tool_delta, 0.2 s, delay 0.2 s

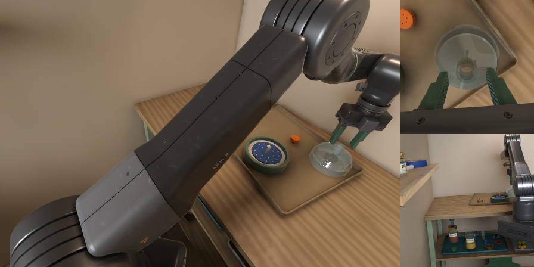R 468 411 442, 0 100 0, 99 0 -17, 52. Base. Camera 520, 4 67 74, 100 -5 0

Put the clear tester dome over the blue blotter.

R499500522499500500500
